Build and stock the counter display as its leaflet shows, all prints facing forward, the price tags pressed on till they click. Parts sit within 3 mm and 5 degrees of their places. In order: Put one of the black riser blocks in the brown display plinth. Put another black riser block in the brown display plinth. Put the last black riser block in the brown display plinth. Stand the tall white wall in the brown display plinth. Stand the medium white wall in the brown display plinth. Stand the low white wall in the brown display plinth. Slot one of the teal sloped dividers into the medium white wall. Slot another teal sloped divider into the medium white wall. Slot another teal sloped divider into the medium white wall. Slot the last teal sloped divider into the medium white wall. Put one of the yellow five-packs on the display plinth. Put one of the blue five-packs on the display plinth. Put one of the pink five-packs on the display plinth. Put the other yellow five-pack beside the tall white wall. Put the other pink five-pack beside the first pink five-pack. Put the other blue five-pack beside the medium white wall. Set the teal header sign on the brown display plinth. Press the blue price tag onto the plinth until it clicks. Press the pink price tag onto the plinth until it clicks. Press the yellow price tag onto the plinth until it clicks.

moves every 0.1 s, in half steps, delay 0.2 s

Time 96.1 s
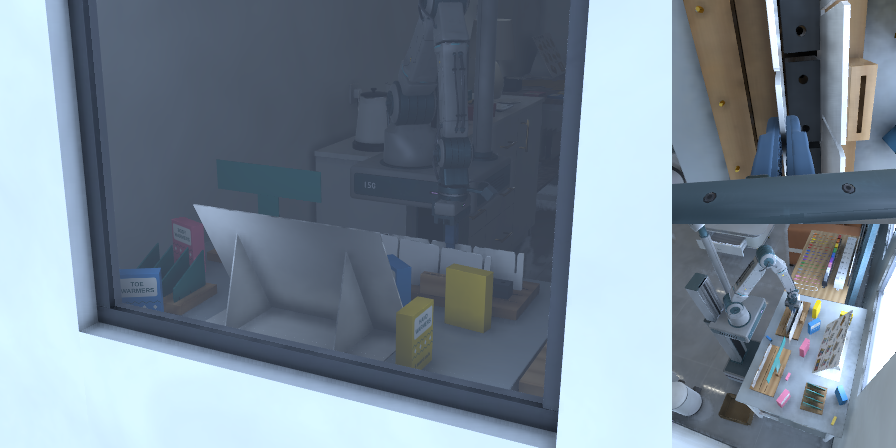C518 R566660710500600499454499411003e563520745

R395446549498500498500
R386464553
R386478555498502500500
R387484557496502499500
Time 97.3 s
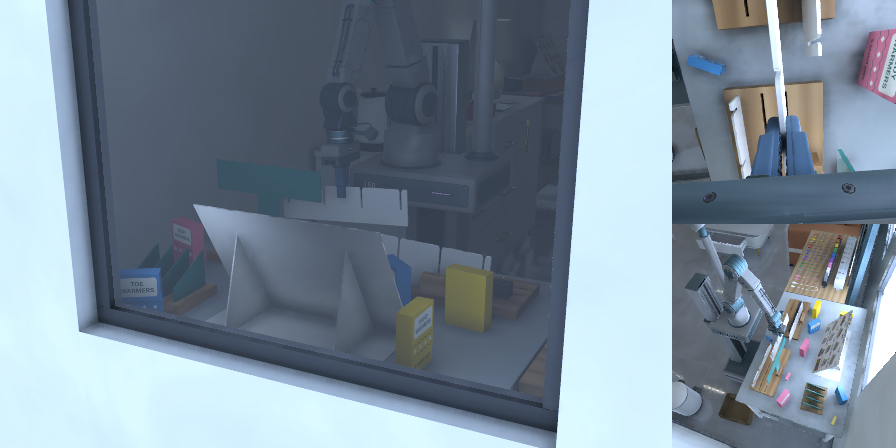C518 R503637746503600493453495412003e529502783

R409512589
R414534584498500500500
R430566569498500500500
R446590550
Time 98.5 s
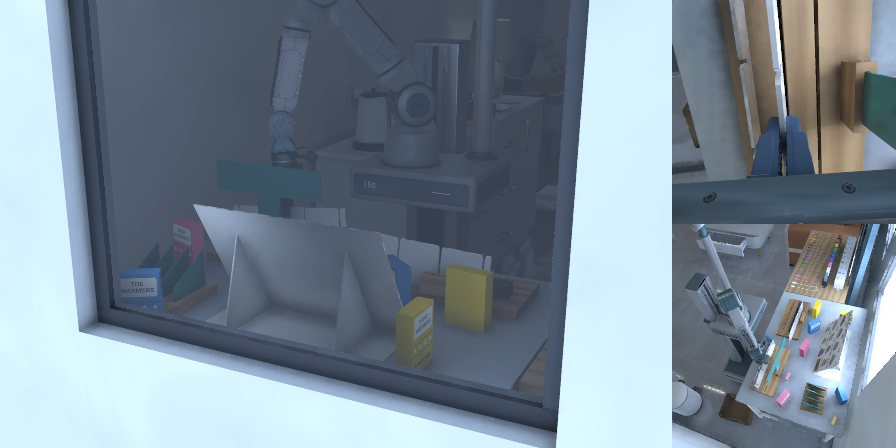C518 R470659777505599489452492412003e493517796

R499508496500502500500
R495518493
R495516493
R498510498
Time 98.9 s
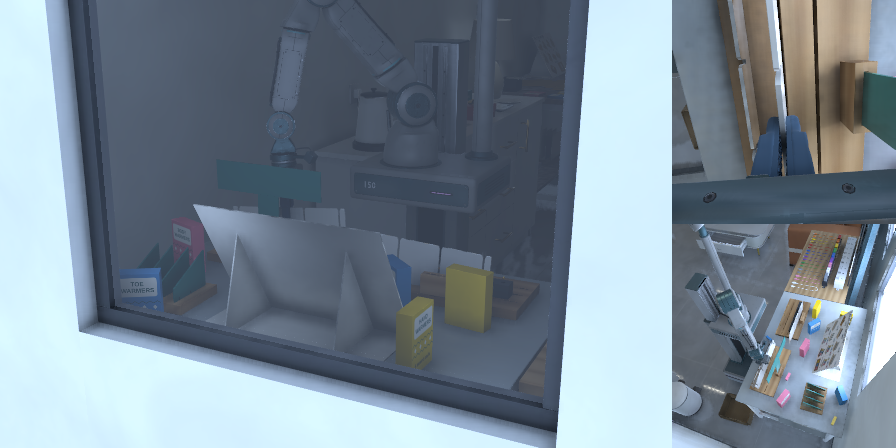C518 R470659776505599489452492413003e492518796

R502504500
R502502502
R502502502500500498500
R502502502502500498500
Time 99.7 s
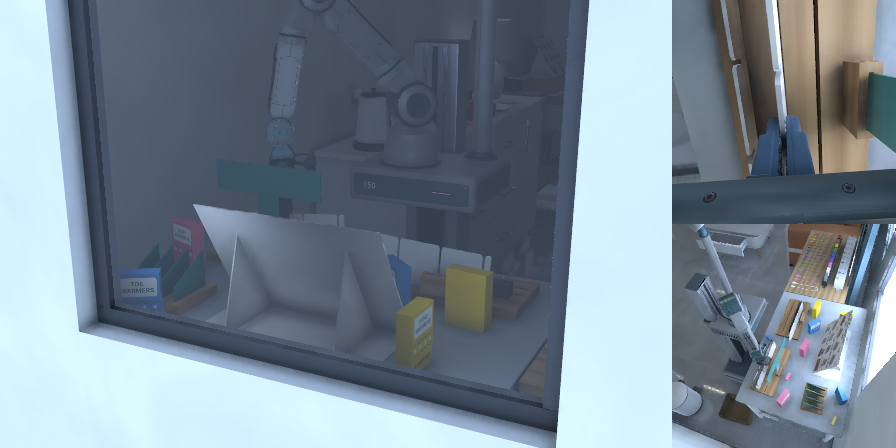C518 R470663776506599491452495413003e490521792

R502518498507500508500
R504518499505500507500
R504516499505500507500
R504514499
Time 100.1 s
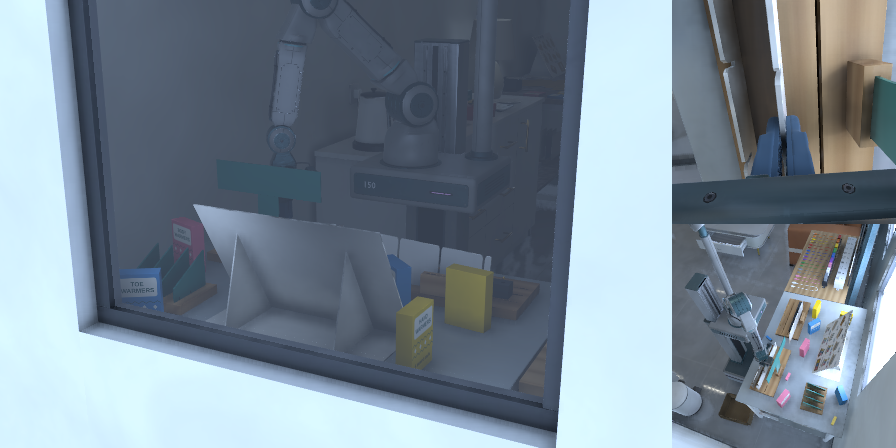C518 R470667774503600498451499413003e490523783

hold
hold
hold
R500502500500500500511
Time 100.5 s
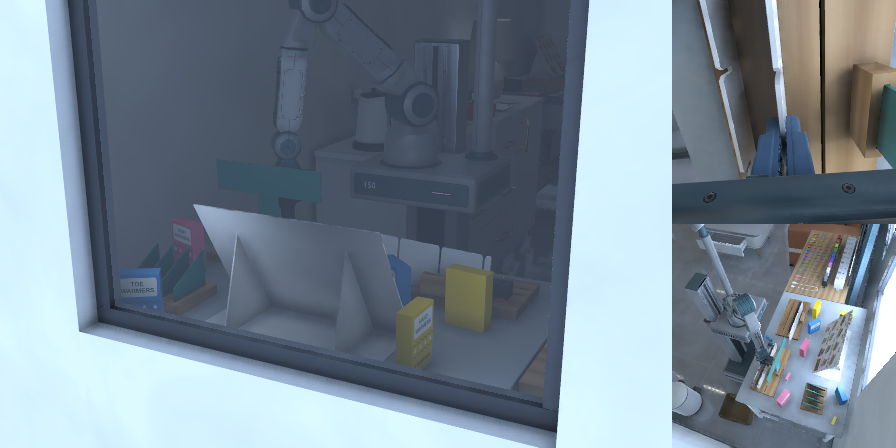C518 R470670774499600500452499413003e489525780

hold
hold
hold
hold
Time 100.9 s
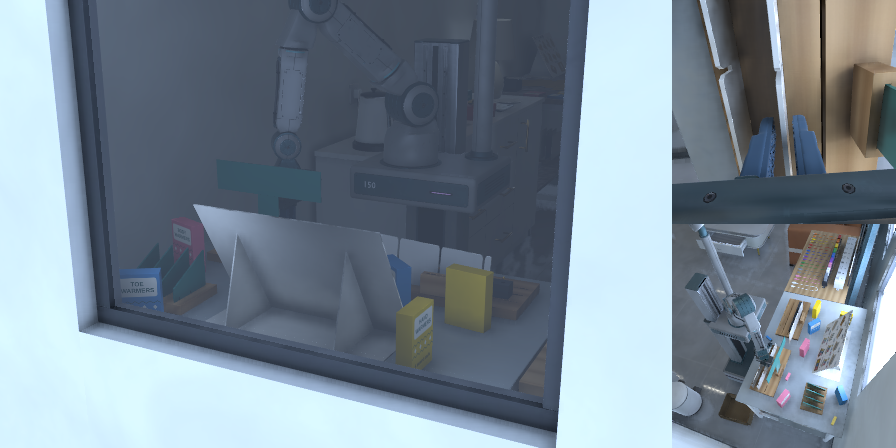C518 R470670774499600500452499412014e489525780

hold
hold
hold
R500476500
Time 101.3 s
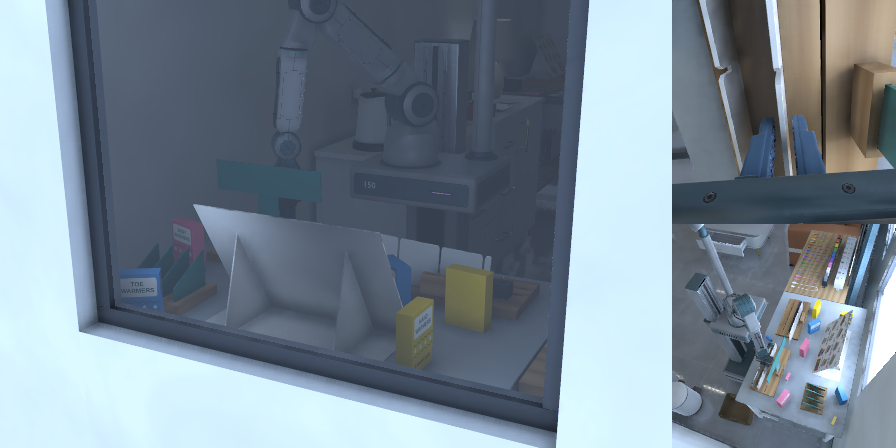C518 R470670774499600500451499413014e489525779

R500448500
R502424498e569442503
R507408495e587436505
R514392485
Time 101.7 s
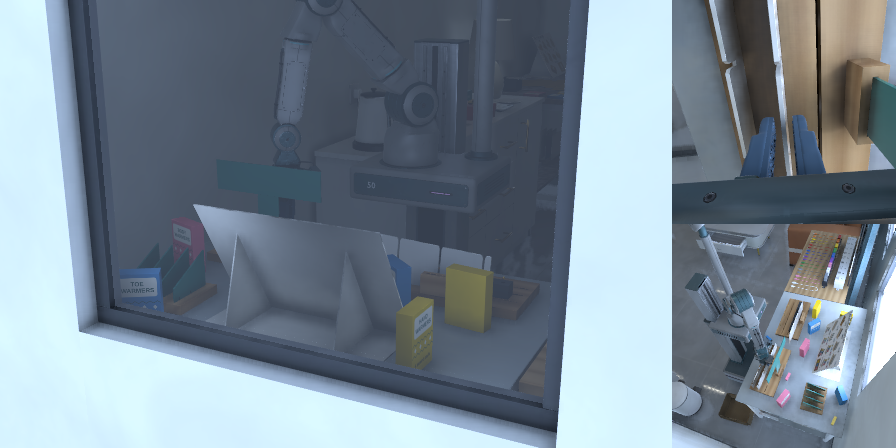C518 R470663774499600500451499413014e493521781

R528386475502500500509
R550398460
R568418441502500500500
R583450428502498502500
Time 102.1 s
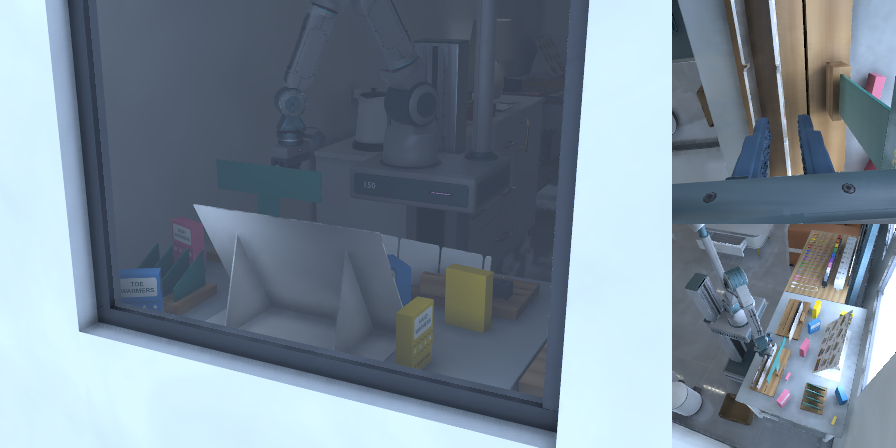C518 R475640770498600500451499413023e515507783

R593478422
R596502416502498500500
R596518416502500500500
R598526417
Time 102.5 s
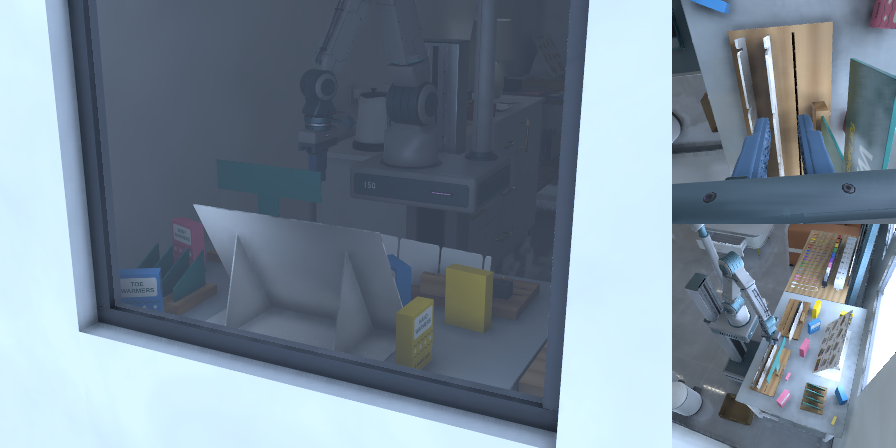C518 R493631755497600500452499412023e533500786

R597528419500500502500
R595528418500498502500
R595530418
R595530418502500500500
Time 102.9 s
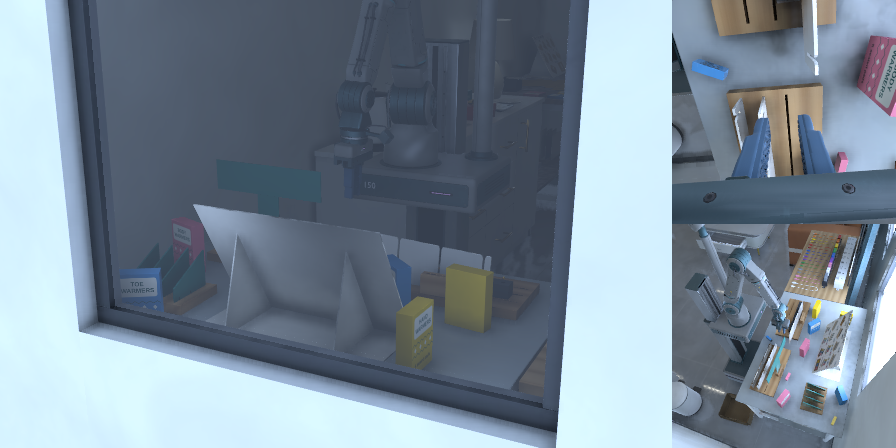C518 R514636737495600501452499412023e540502776

R593530420e551530433
R593534420
R590536425500498502500
R572536440
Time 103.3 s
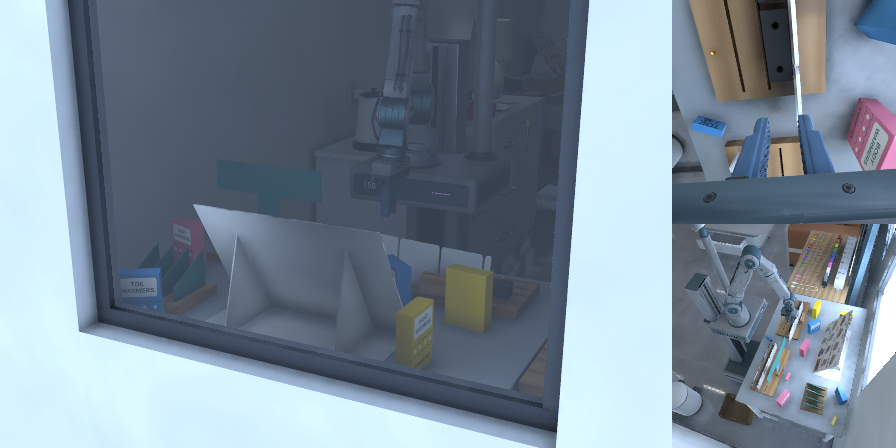C518 R534643719495600503453500412023e549507762

R552534456
R527522477
hold
hold
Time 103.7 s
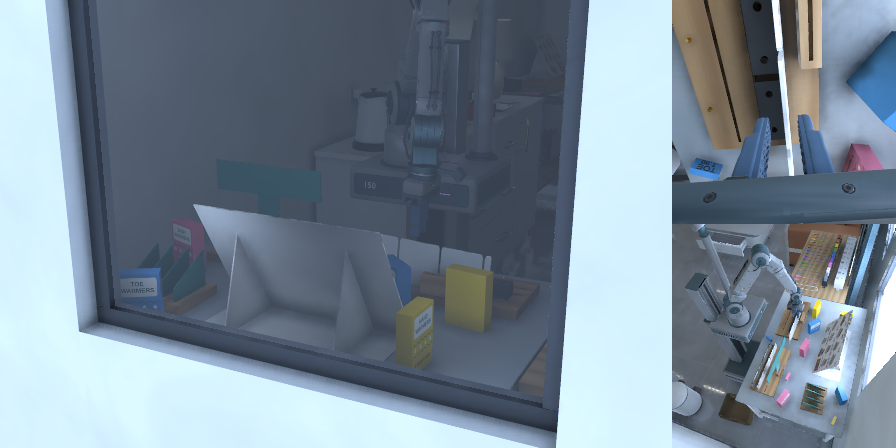C518 R548650708494600503454499411023e558515751

hold
R500500500
hold
R500514500
R498538500
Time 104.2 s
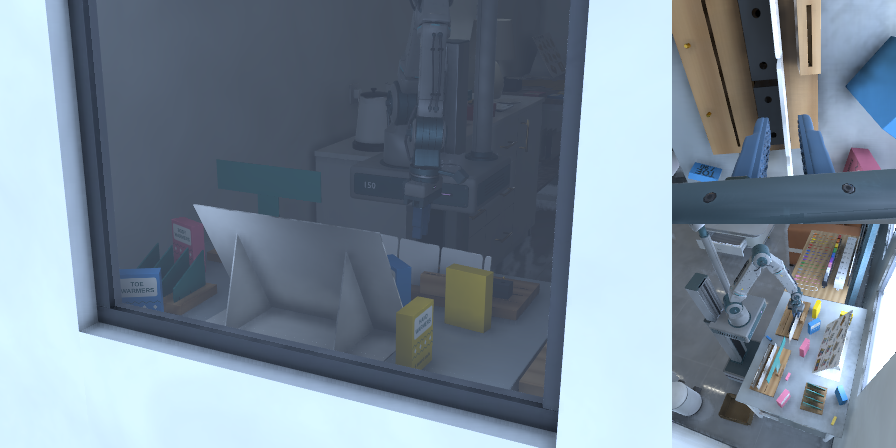C518 R548650707494600502454499411023e559516750

R498550500
R500542500
R500526500
R500512500
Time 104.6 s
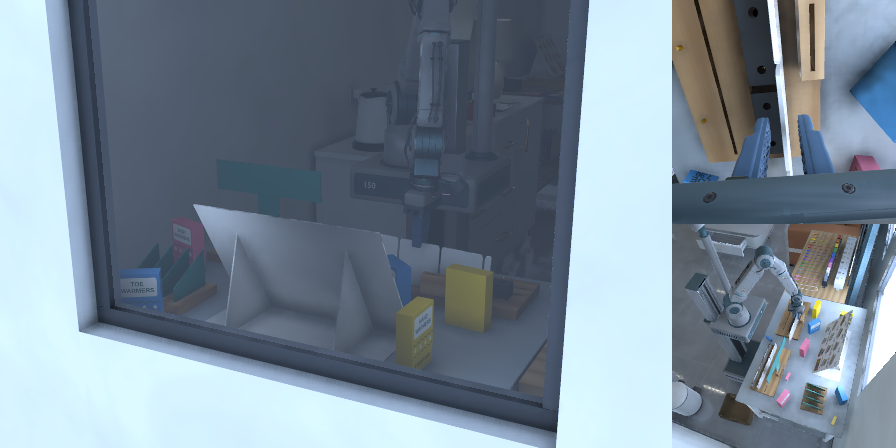C518 R548657707494600502454499411023e559520745

hold
hold
R500500502500500498476
hold
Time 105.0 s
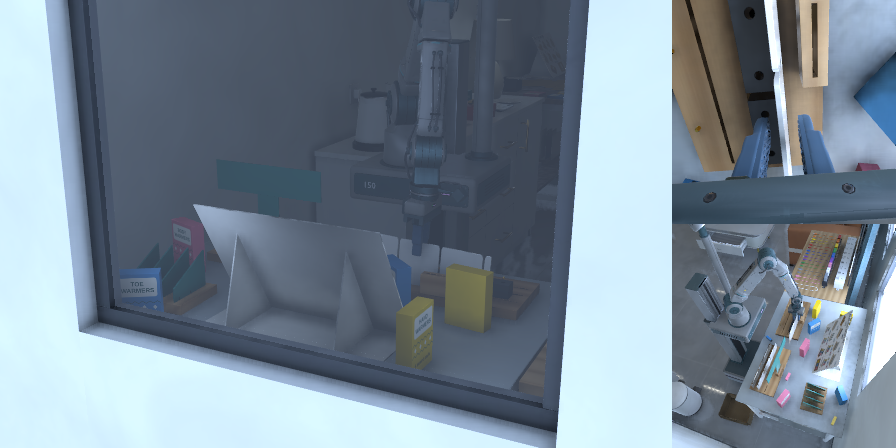C518 R548661707494600502454499411023e559522742

R498500500500500500500
hold
hold
hold
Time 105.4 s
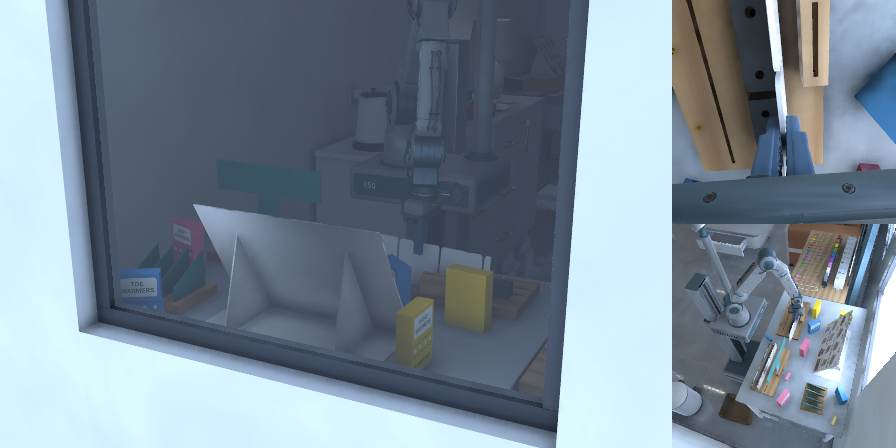C518 R548661707495600502454500411003e558522742

R500480500
R500462500
R502456498
R505460497
R508464491
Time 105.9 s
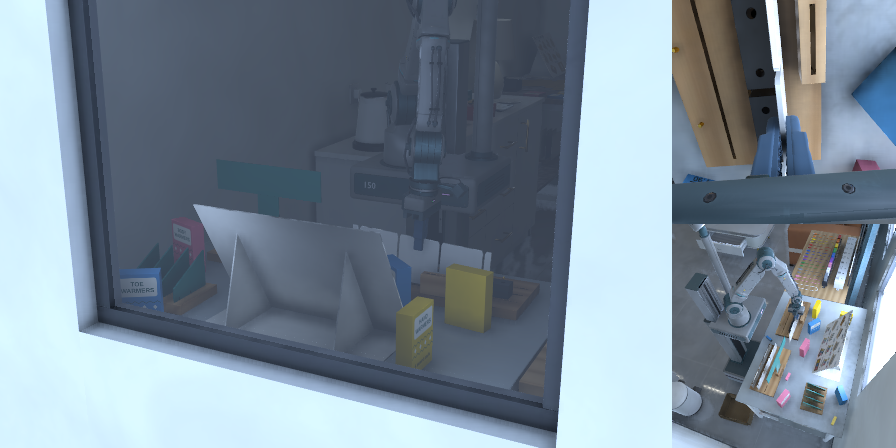C518 R548657707495600502454500411003e558520745

R511468488
R516474485
R521478480498500498500
R532484474498500489500e498498500
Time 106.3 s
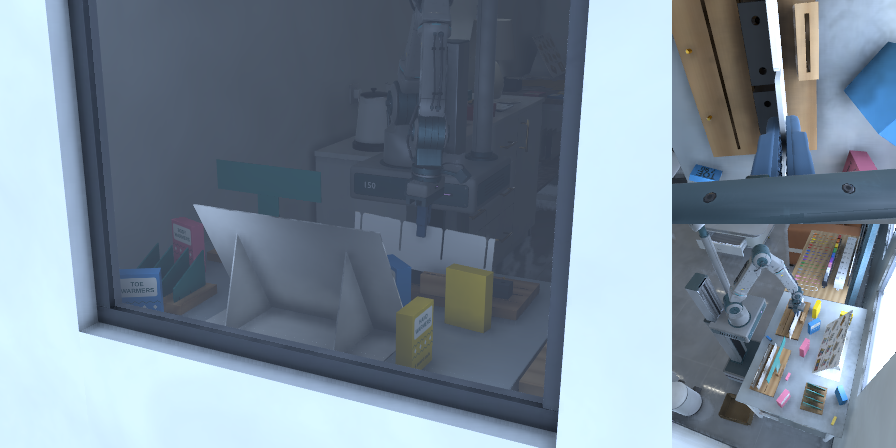C518 R550649706494600502454499411003e559516750

R537494469498500481500e482506490
R532520476497502477500
R520540484497502477500
R510532494499500485500
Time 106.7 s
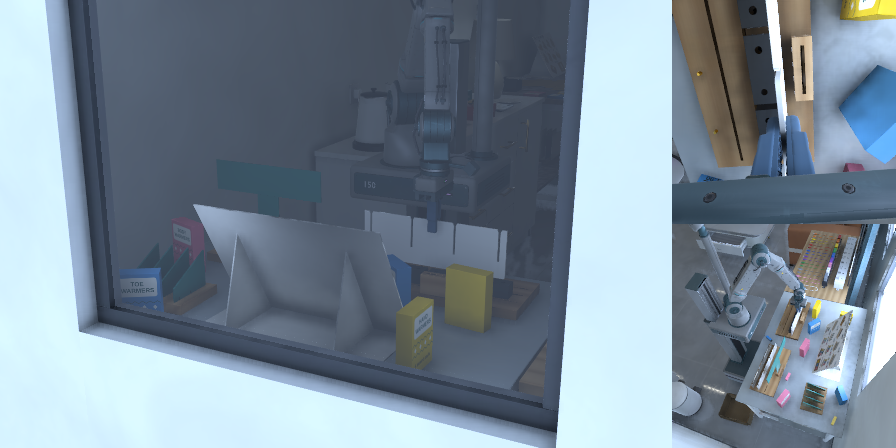C518 R556646701501600501454502411003e558515750

R502512498499500494500
hold
hold
R503510507
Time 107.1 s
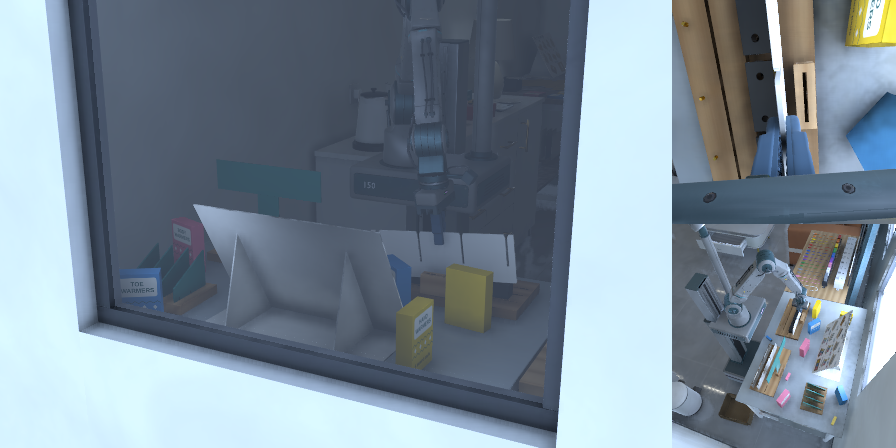C518 R559652698512599500454506412003e551519745

R506518511
R504516509
R502510502
R498506500
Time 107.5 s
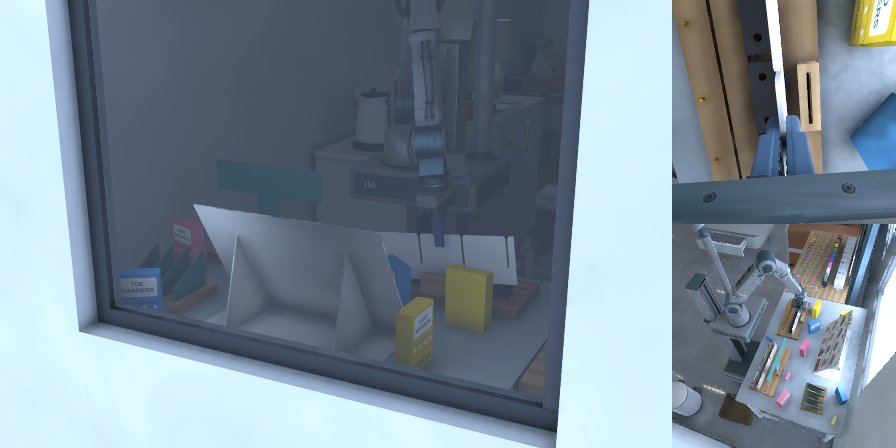C518 R560654700512599500453506412003e551520744

R498504498
R498504498498500500500
R498504498496500499500
R503508503493500503500
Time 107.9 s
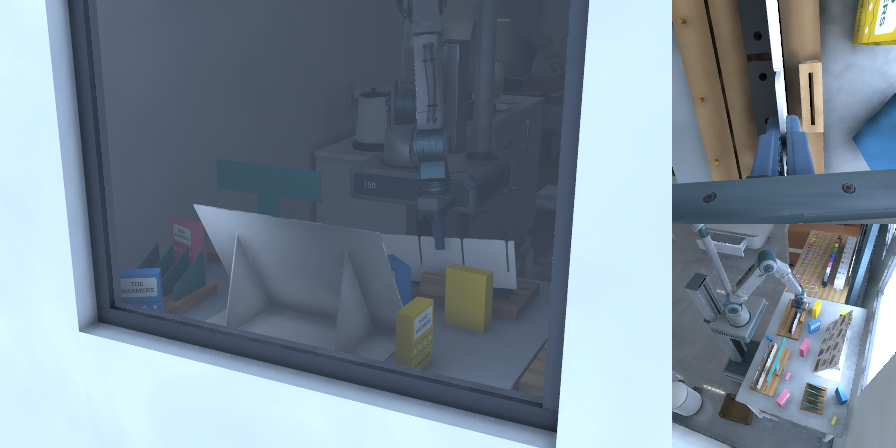C518 R560655700511599501453506412003e552521743

R504512509492500507500
R507514508494500509500
R507516506500500510500
R506518501504500509500
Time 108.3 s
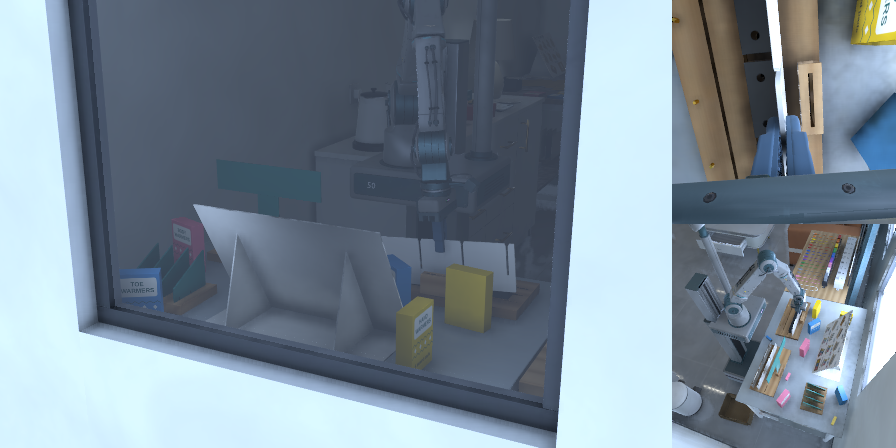C518 R560657700509600497453502412003e554521743

R504518499504500509500
R502516498503500507500
R502514500503500505500
R500508500
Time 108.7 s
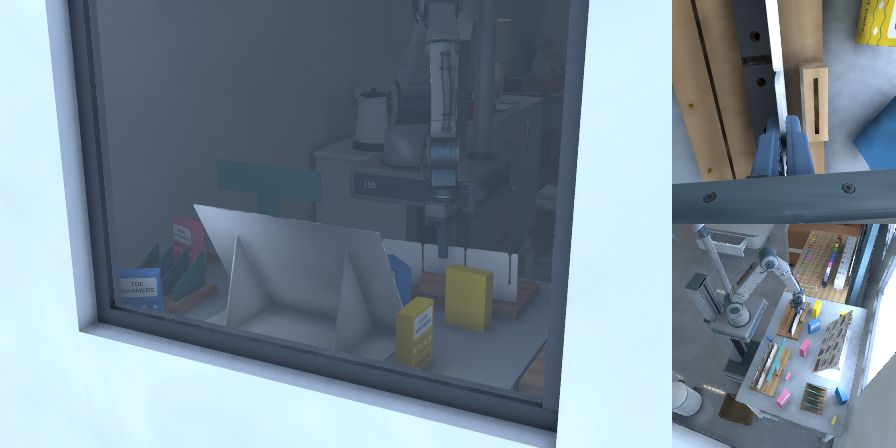C518 R562661700502600498454499411003e561524741

hold
hold
R500502502500500500511
hold
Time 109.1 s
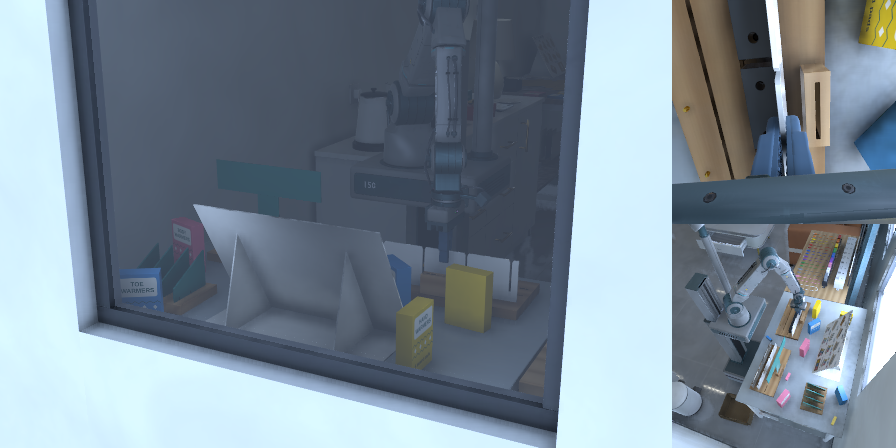C518 R562663700500600499454499411003e564526740

hold
hold
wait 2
R500476500
R500448500
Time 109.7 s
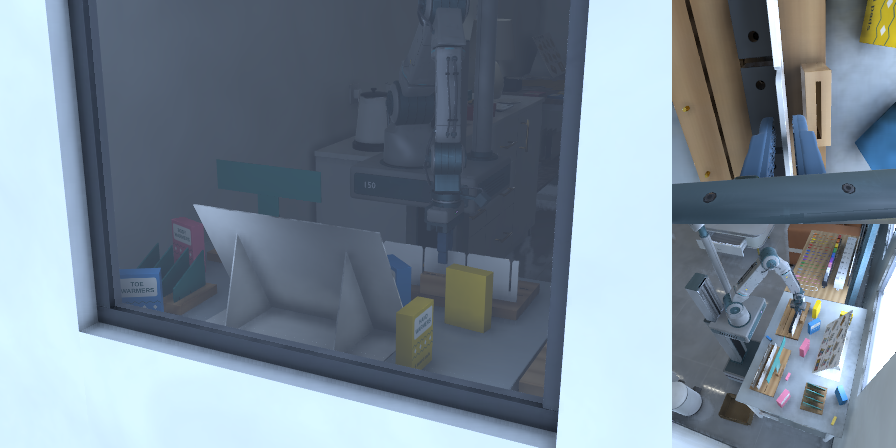C518 R562663700500600499454499411014e564526740

R495424505500506500500
R483416513500514500500
R456426533500534500500
R426444558500554500509
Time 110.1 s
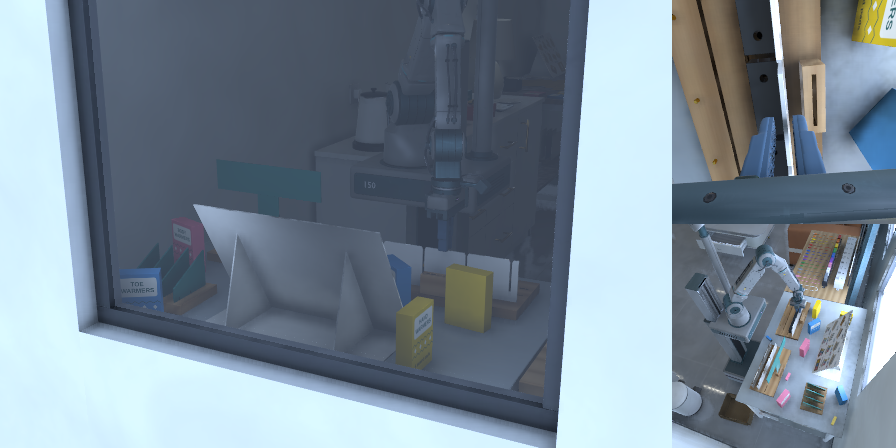C518 R562654701500600499452499412014e563520746

R409466572502568500500e476464552
R405482578502574500500e477474542
R410492575502576500500e474480533
R411492571500578500500e473484529
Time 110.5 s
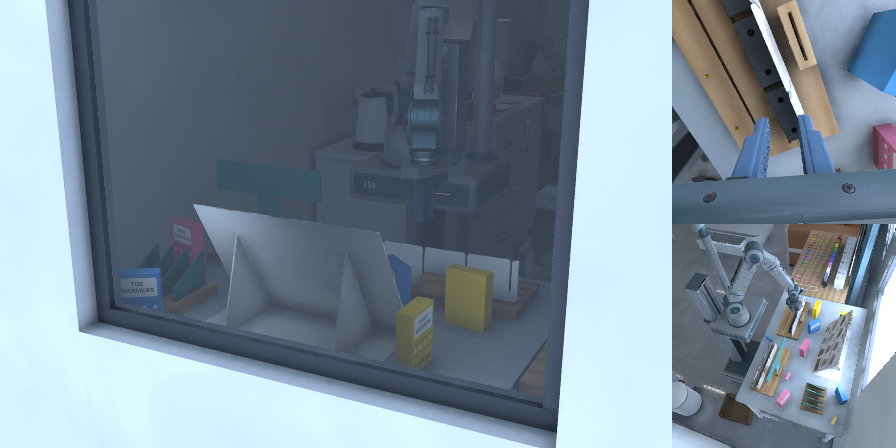C518 R548641711500600499425499434023e559509759

R414490567500578500500
R418492566502578500500
R421492563502578500500
R423492563500578500500
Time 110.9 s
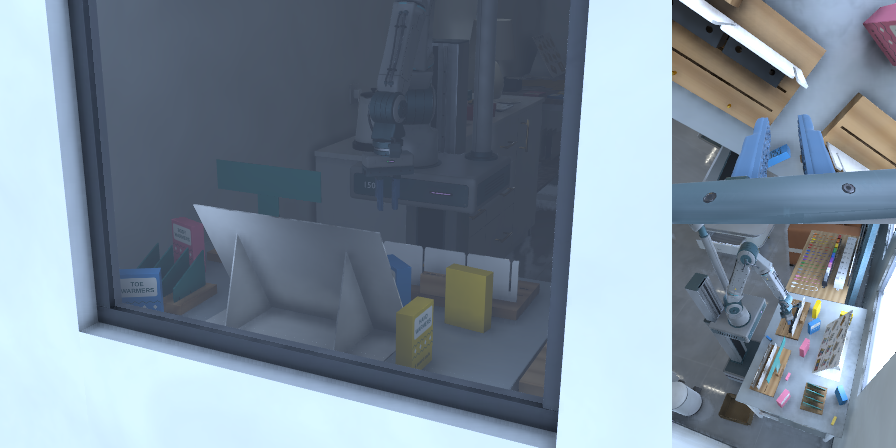C518 R529639727500600499401500486023e553505766

R423492563500576500500
R423492561502576500500
R423492561502578500500
R423492561500578500500e478504497
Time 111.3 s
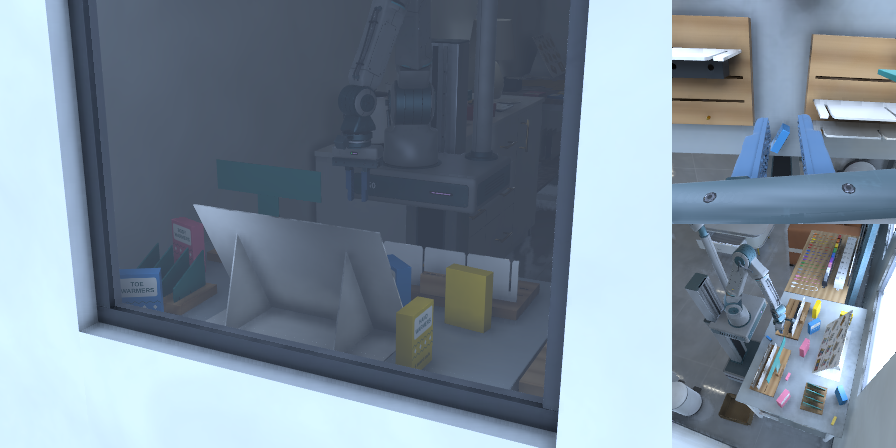C518 R512638740500600499409501542023e547504770

R421492563500578500500
R419492564502576500500
R416492566502576500500
R416496568500578500500
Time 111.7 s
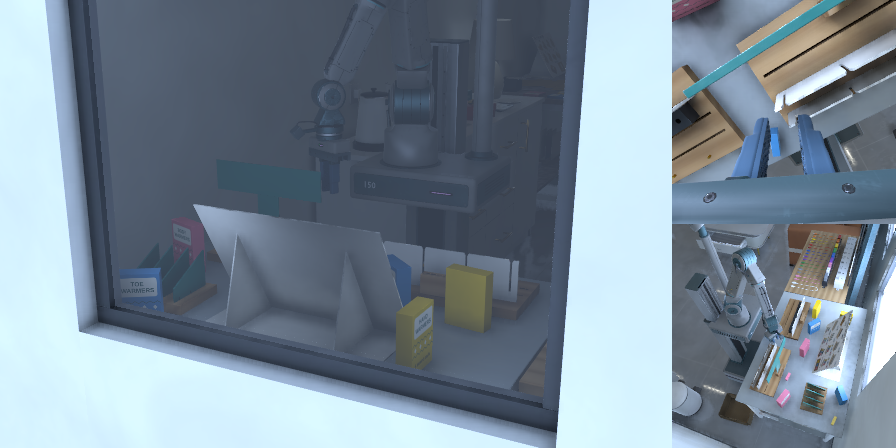C518 R496636754500600499448501585023e542504770

R414512567500578500500
R419536564502576500500
R446574543502570500500e416560445
R477602520500562502500e413568448
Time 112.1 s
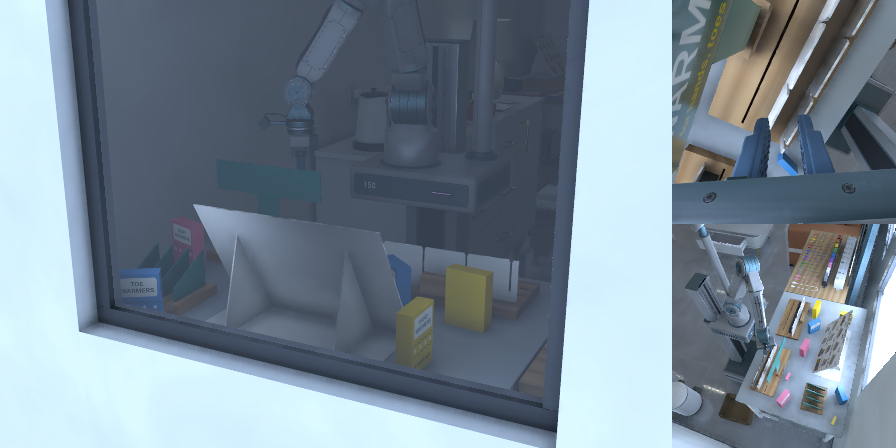C518 R478636768500600499502501600023e532508766

R495600505500542502500
R502578502502522502500
R502542500
R502514498500502500500
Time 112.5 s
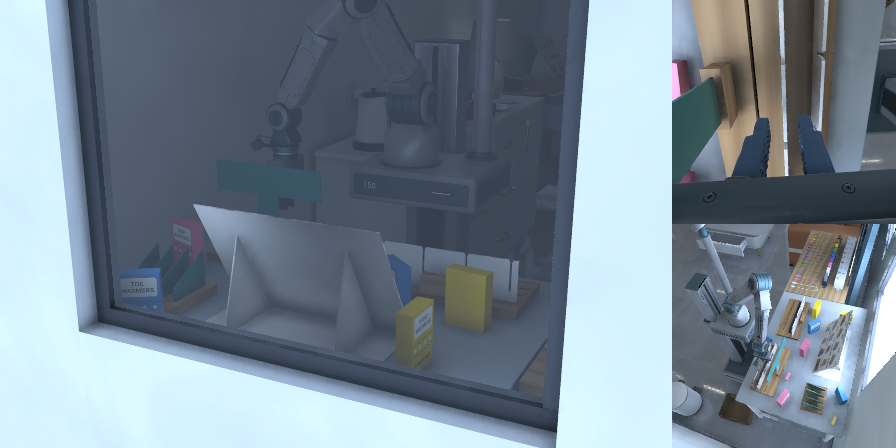C518 R470654774500600499545501589023e514521756

hold
hold
hold
hold
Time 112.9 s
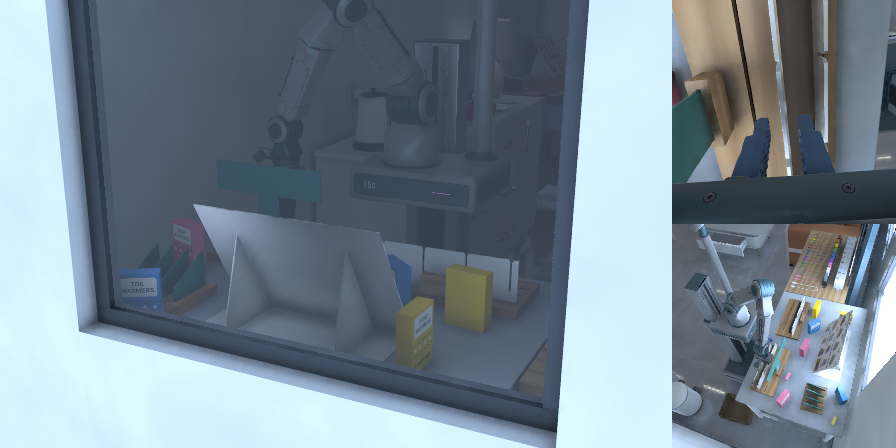C518 R470660774500600500549500587023e510524755

R500524500500498500500
R500548500
R498550500
R500536500
R502518500
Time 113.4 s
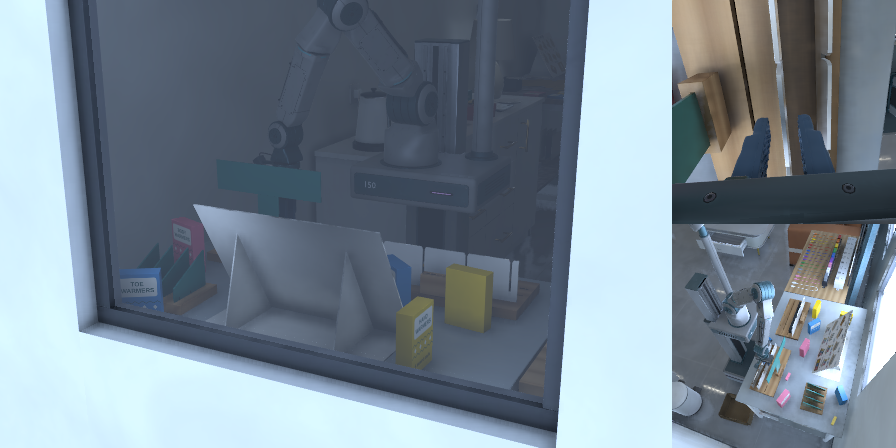C518 R470665774500600500548500588023e506527755

hold
hold
R500500500500500500476
hold
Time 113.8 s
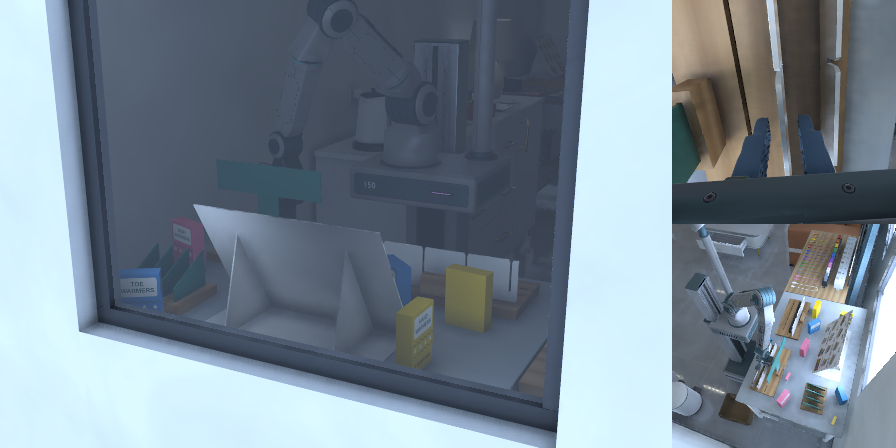C518 R470669774500600500548500588023e501531755

hold
hold
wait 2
R500476500
R500450500
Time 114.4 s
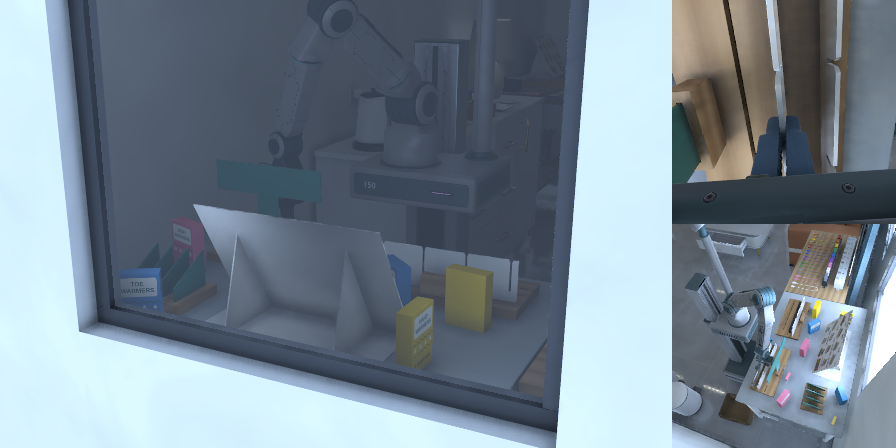C518 R470670774500600500548500588003e501531755

R505420495
R513404488500500502500
R531396472e617434509
R551402454500498502500e630440512
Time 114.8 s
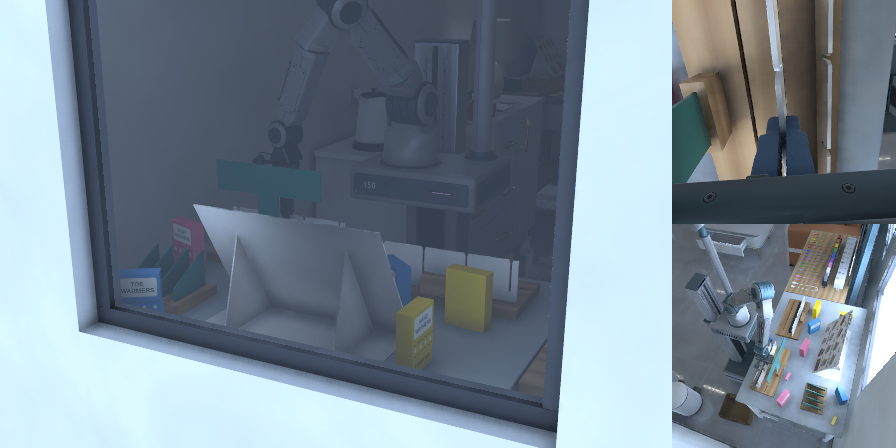C518 R470660774500600500548501588003e509524756

R574424434502498502500
R586452423501500504500
R594478416
R598494415500500502500
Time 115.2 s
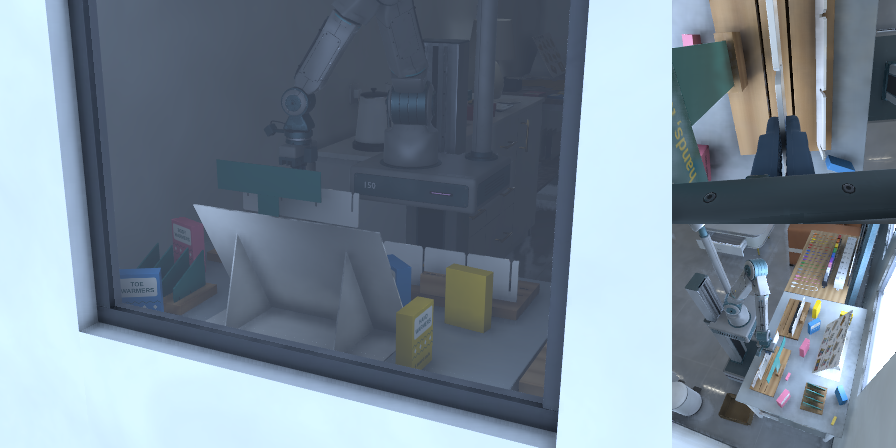C518 R481640765498600499547502588003e535511759

R600502417499498504500
R603504420e590504499
R606504425497498503500e592510500
R608504427e591512505
